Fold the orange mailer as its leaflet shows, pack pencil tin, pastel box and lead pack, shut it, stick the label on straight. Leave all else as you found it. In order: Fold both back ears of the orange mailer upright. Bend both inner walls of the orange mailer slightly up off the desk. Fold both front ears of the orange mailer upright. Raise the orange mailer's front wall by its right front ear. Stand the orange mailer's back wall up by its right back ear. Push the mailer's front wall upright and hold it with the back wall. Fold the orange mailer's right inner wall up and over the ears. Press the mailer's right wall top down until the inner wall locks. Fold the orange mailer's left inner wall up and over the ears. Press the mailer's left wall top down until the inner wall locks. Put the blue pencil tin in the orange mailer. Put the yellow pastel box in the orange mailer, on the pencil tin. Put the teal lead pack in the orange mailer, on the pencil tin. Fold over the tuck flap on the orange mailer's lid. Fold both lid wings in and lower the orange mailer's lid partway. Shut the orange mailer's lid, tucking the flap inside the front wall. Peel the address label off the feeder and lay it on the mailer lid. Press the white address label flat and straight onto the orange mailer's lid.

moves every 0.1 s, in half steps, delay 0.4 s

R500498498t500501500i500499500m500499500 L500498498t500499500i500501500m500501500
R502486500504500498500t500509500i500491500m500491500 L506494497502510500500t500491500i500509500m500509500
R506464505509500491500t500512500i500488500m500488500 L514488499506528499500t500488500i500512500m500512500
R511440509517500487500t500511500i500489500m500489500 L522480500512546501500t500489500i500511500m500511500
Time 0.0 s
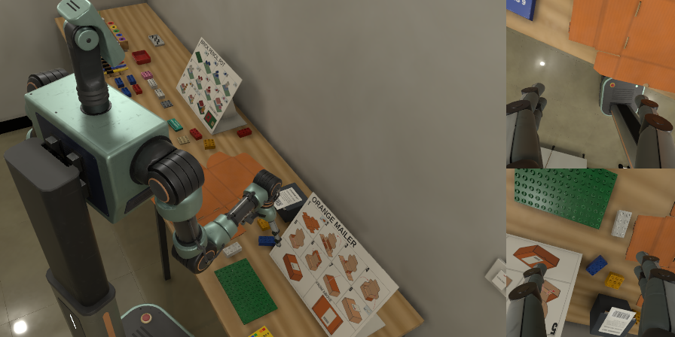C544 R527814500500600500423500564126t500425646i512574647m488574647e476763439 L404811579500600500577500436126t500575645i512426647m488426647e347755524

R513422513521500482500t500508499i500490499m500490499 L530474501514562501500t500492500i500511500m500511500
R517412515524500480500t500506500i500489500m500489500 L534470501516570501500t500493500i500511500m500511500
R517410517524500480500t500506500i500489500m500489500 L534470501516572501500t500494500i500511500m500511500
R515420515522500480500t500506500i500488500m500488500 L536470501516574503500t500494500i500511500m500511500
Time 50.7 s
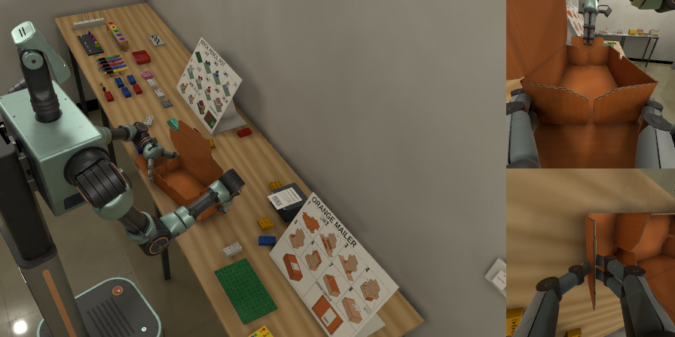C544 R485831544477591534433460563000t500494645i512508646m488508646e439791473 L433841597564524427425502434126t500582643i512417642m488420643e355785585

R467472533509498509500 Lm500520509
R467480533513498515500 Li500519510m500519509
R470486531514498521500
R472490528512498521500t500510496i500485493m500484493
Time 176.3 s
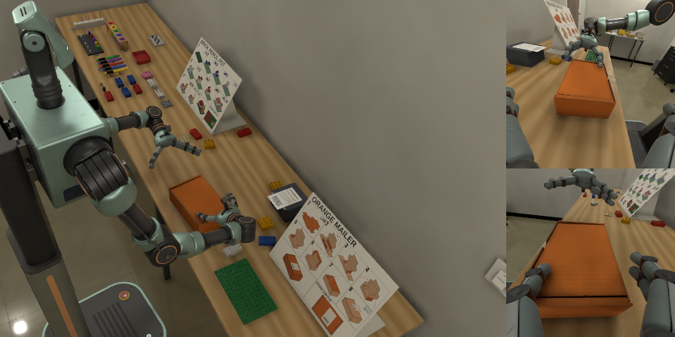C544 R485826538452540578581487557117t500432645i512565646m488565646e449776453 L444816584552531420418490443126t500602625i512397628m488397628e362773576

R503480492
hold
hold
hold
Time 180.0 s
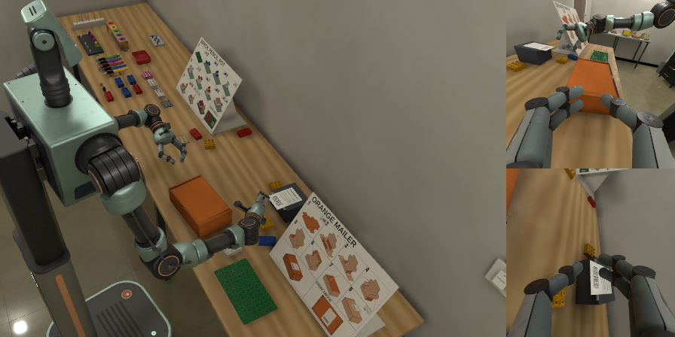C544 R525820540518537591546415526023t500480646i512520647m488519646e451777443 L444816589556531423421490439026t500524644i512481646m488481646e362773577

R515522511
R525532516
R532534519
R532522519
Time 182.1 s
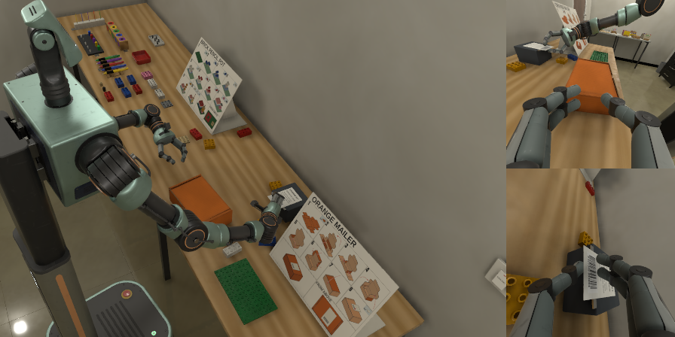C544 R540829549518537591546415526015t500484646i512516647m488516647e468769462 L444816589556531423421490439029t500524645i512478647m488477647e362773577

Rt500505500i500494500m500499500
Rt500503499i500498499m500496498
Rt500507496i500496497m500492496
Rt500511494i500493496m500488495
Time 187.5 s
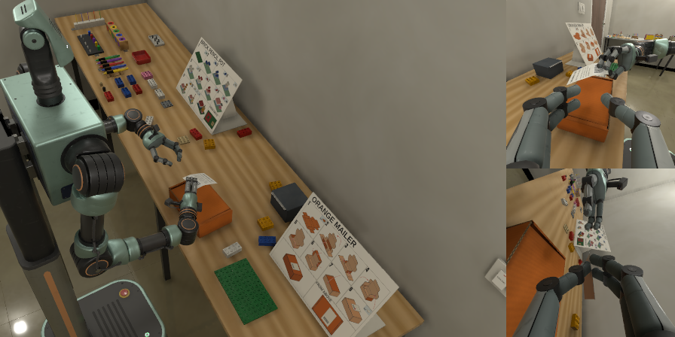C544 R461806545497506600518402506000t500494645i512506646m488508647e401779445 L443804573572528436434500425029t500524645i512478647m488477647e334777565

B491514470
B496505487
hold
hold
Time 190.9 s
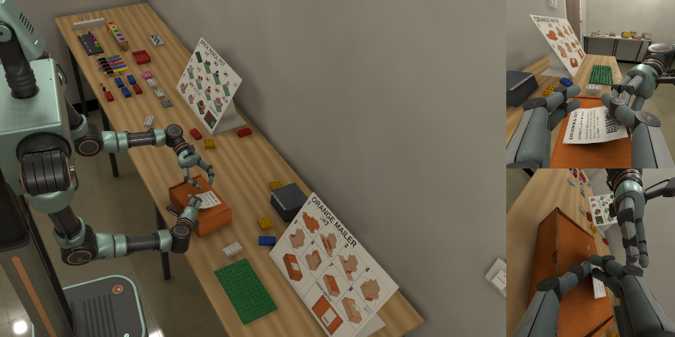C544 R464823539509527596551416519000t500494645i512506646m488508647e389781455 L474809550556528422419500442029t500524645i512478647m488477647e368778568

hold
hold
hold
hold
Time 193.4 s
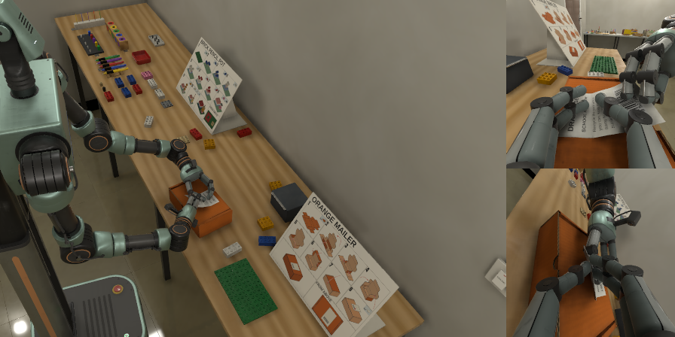C544 R463823541508527596551416520000t500493645i512506646m488507647e389781456 L475826550556527422419501442010t500515646i512486646m488491645e376774570

Rt500496500i500503500m500504500 Lm500487504
Rt500495500i500505500m500505500 Lm500487505
Rt500490500i500509500m500509500 Lm500486505
Rt500489500 Lt500499500m500485505
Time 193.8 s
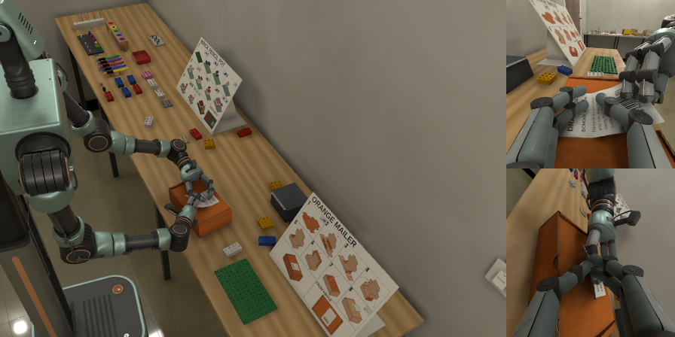C544 R463823541508527596551416519000t500492645i512507646m488508647e389781456 L475826550556527422419501442011t500516646i512486646m488490645e376774570

Rt500490500 Lm500485505
Rt500493500 Lm500484505
Ri500502501
Rt500498501 Lm500483505
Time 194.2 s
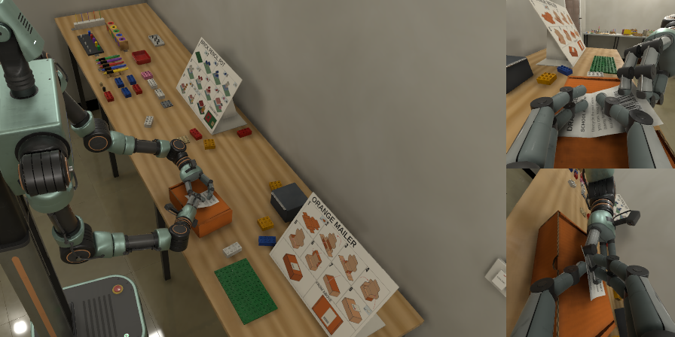C544 R463823540508527596550416519011t500485645i512513646m488514647e389781456 L475826550556527422419501442012t500517646i512486646m488489645e376774570

Lm500483505
Rt500500501 Lm500482505
Rt500500501
Rt500501501
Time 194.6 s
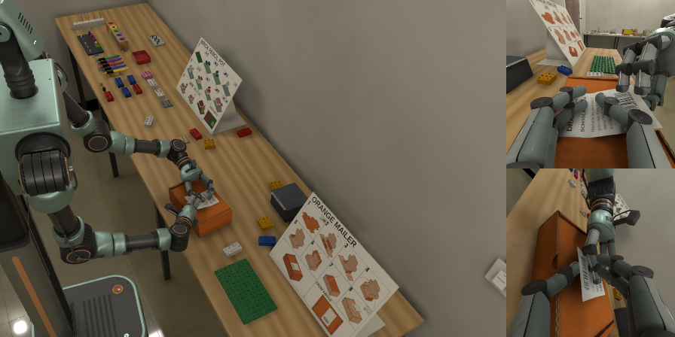C544 R463823540508527596550416519022t500478645i512517646m488518647e389781456 L475826550556527422419501442011t500516646i512486646m488489646e376774570

hold
Rt500501501 Lm500484504
hold
hold
R496498498
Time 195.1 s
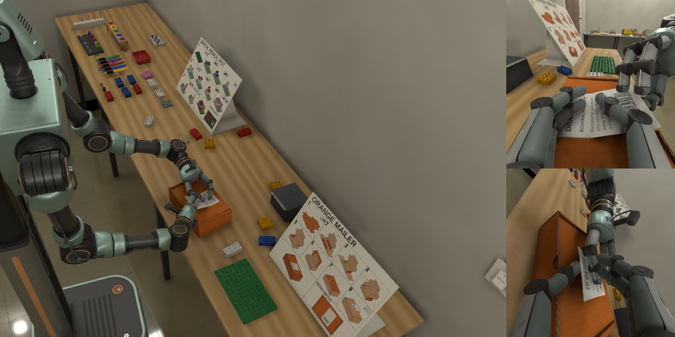C544 R463823540508527596550416519021t500479646i512518647m488518647e389781456 L475826549556527422419501442013t500515646i512486646m488486647e376774570

R494496495t500500499
R485496491t500500499
R475496484 L498510500
R464494477
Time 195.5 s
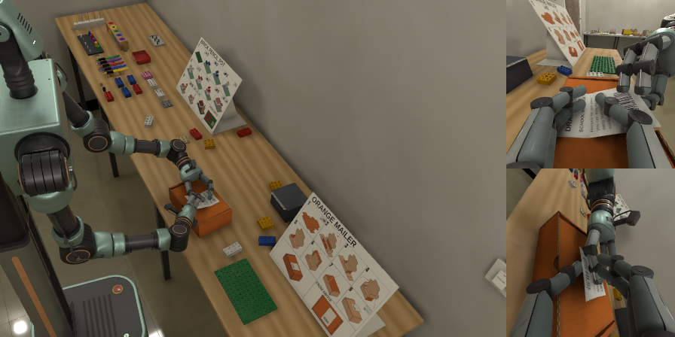C544 R462823540508527596550416520019t500481646i512518647m488518647e389781456 L475826549556527422419501442013t500515646i512486646m488486647e376774570

R459492471
R465488465 Lm500489503
R471482460 Lm500491502
R480468450 Lm500493502
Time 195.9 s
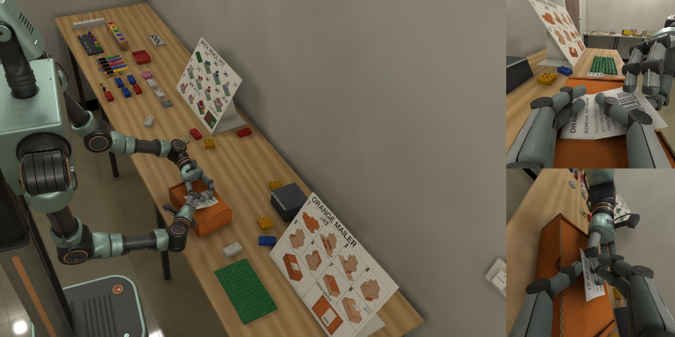C544 R461822539509527596550416519020t500481646i512518647m488518647e386781455 L476826549556526422419501442014t500515646i512486646m488484647e376774570

R485454439 Lm500494502
R491456445 Lm500495502
R494466456 Lm500496501
R498482478 Lm500497501
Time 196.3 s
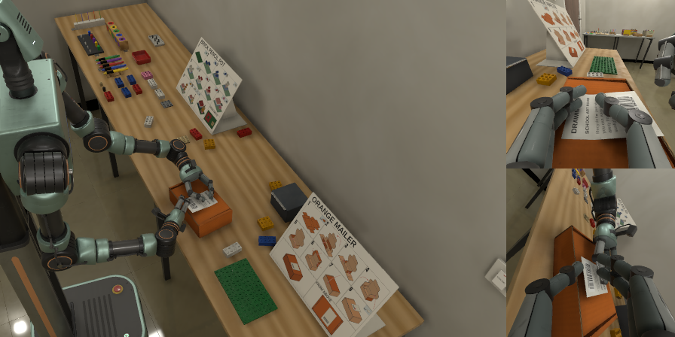C544 R453820531508527596550416520020t500481645i512518647m488518647e377780448 L475826549556526422419501442016t500515646i512486646m488480648e376774570

Lm500498501
Lm500499501
Lm500499501
Lm500499500
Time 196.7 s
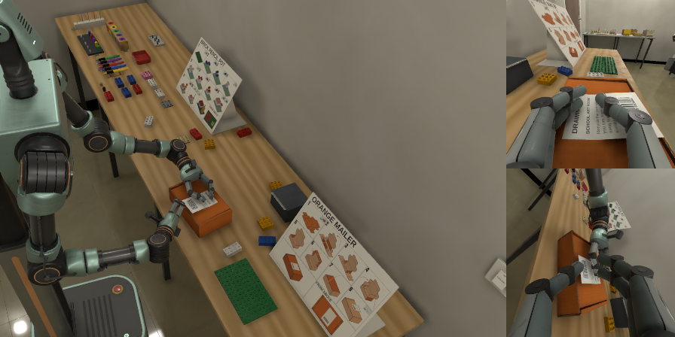C544 R450811520508527596550416520020t500481645i512518647m488518647e373779436 L475826549557527422419501442015t500515646i512486646m488481648e377774570

Lm500500501
Lm500501500
hold
Lm500502499
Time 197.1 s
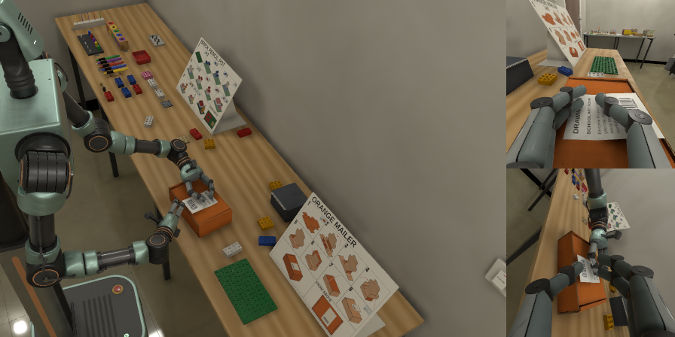C544 R450810519508527596551416520020t500481645i512518647m488518647e373779435 L476826550557527422419501442014t500515646i512486646m488482648e377774570

hold
Lm500503499
hold
Lm500504499
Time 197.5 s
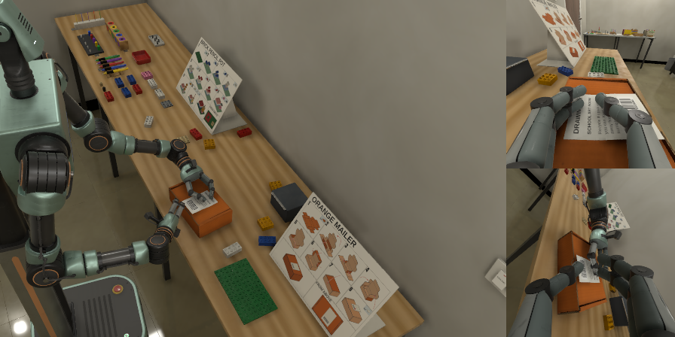C544 R450810519508527596551416519020t500481645i512518647m488518647e373779435 L476826550557527422419501442014t500515646i512486646m488483648e377774570

hold
Lm500505499
hold
Lm500506498
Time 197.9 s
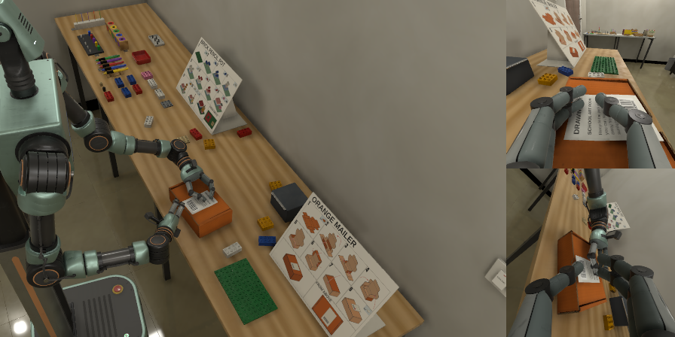C544 R450810519508527596551416519020t500481645i512518647m488518647e373779435 L476826550557527422419501441014t500515646i512486646m488483647e377774570

L494510501
L498510500m500506498
R500500500 L500510502m500506498
L500510504m500506498
L500510504
L500510504
L500508504m500501500
Lm500499501
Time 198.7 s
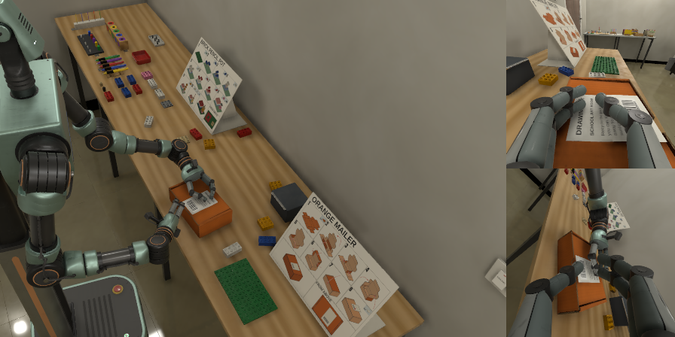C544 R450810519508527596551416519020t500481645i512518647m488518647e373779435 L477826550557527422419501441013t500515646i512486646m488486646e378774570

hold
Lm500496502
Lm500495502
Lm500494502
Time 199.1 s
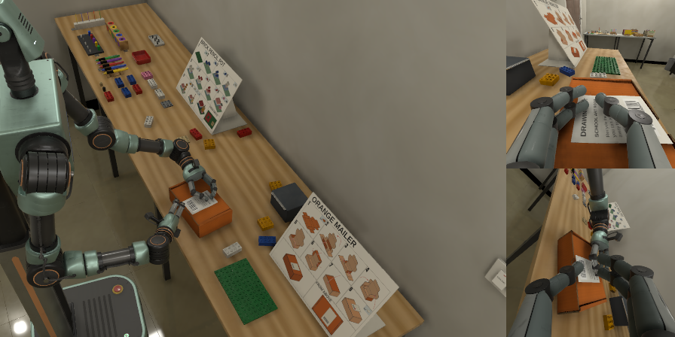C544 R450810519508527596551416519020t500481645i512518647m488518647e373779435 L478826550556527422419501442010t500515646i512486646m488491645e380773571

Lm500493502
Lm500492503
Lm500491503
Lm500490503
Lt500494500i500505500m500500502
Lm500501502
Lt500494499m500502501
Lt500494500i500505500m500503501
Lt500495500i500505500m500503501
Li500505500m500503501
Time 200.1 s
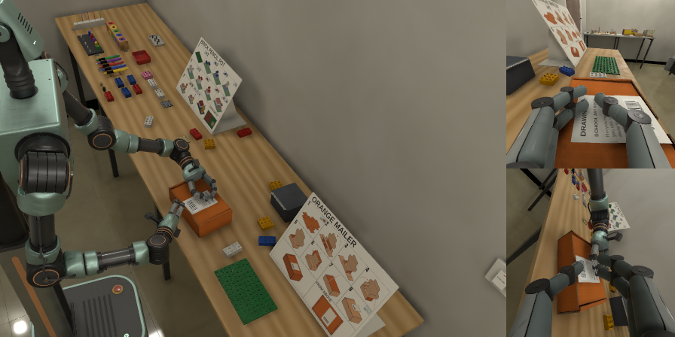C544 R450810519508527596551416519020t500481645i512518647m488518647e373779435 L478826550556527422419501442007t500513646i512488647m488491645e380773571

Lt500497498i500503499m500502499
Lt500490495i500507497m500508497
L496510496t500484491i500512494m500513494
L498510498t500483491i500513494m500515493
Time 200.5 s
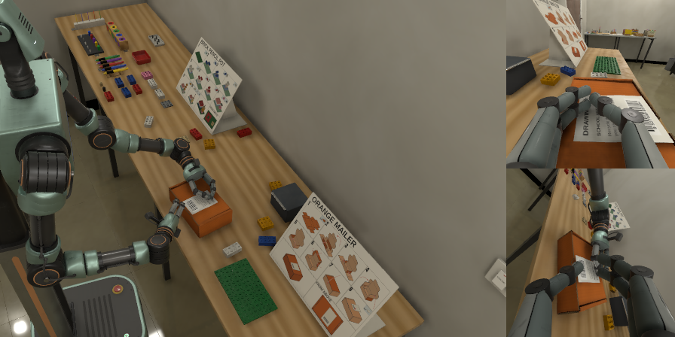C544 R450811519508527596551416520020t500481645i512518647m488518647e373779435 L478826551557527422419501441000t500506646i512493647m488494646e380772572

L500510500t500491496i500508497m500509497
L502510500t500498499i500502499m500503499
L502508502t500501500i500499500m500500501
L504508502t500501500m500499501
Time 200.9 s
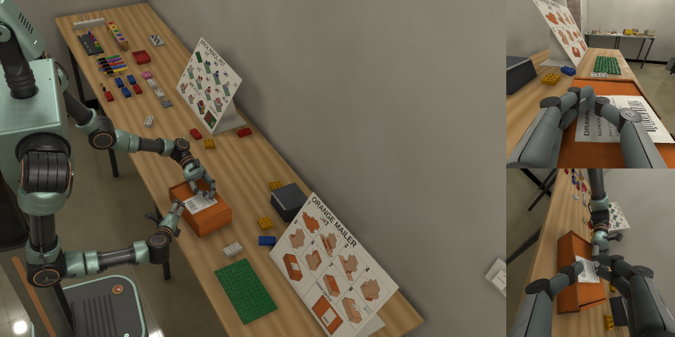C544 R450811519508527596551416520020t500481645i512518647m488518647e373779435 L479826551557527422419501441000t500502644i512496646m488495646e380772572

L504508502
Li500501500
Lt500498499m500497501
Lt500498499m500496501
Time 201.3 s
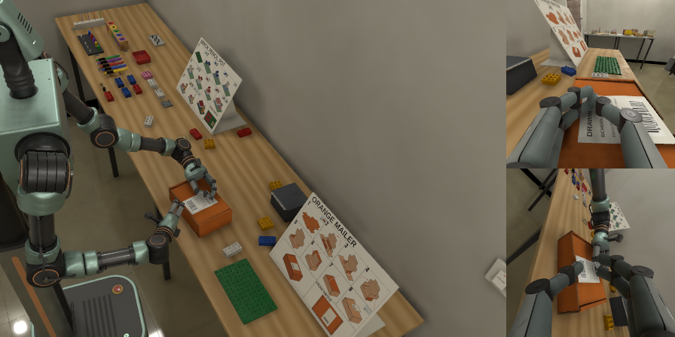C544 R450810519508527596550416520020t500481645i512518647m488518647e373779435 L480826551556527422419500442000t500504645i512495646m488498645e382771572

hold
Lt500499499
hold
Lm500496502
hold
L498508500t500500499m500495502
L494508499t500505500i500496500m500490502
L490508495t500510501i500492501m500486503
L485506493t500512502i500491501m500485503
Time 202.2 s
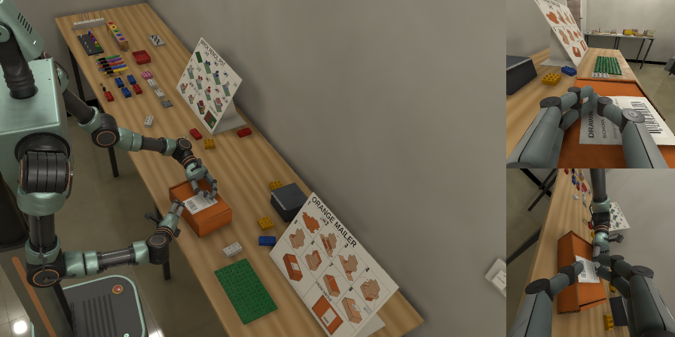C544 R450810519508527596550416519020t500481645i512518647m488518647e373779435 L480826551556527422419500442000t500506644i512496646m488499644e383771573

L483506491t500508501m500486504
L483506491500498502500t500503500i500496500m500488503
L483506489m500490503
L483506487t500499500m500492503
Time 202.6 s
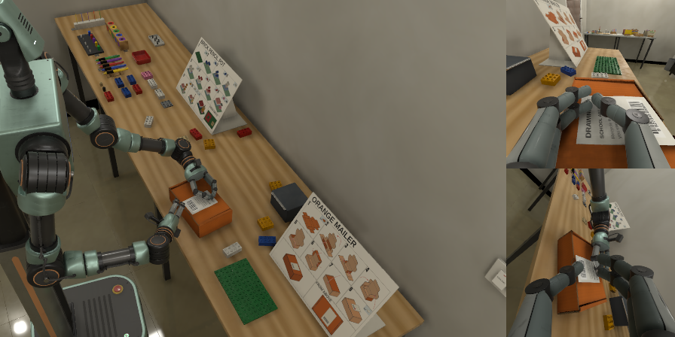C544 R450811519508527596551416519020t500481645i512518647m488518647e373779435 L479826551556527422419500442002t500512645i512491646m488494644e382771572

L483508487
L487508489m500498502
L489508491500500502500t500499500m500502501
Lt500499500m500505500
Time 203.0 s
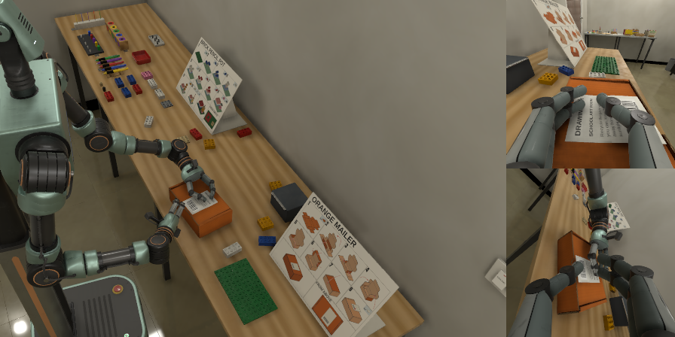C544 R450810519508527596551416520020t500481645i512518647m488518647e373779435 L476826549557527422419500441015t500517645i512486647m488483646e377774570

Lm500507499
Lm500508498
Lm500509498
Lm500510498
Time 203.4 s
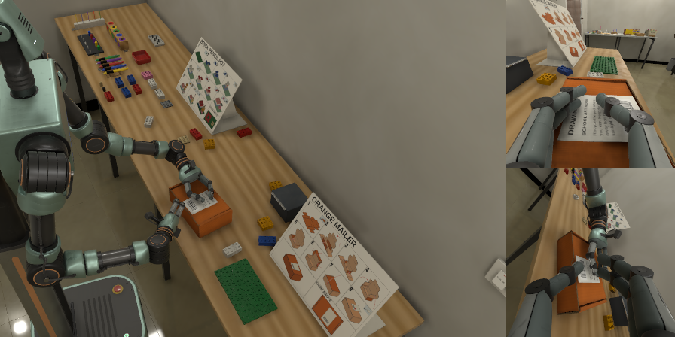C544 R450811519508527596551416520020t500481645i512518647m488518647e373779435 L475826548558527423420501440017t500516645i512486647m488478649e374775568

Lm500511497
Lm500510497
Lm500510497
L487508493
L475508486m500508497
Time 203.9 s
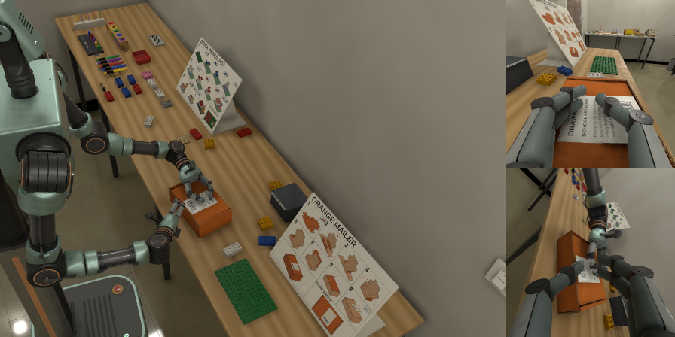C544 R450811519508527596551416520020t500481645i512518647m488518647e373779435 L475826548558527423420501440015t500516645i512486647m488482648e374776568

L462508479
L449508472m500505498
L445508467
L441510465m500504499
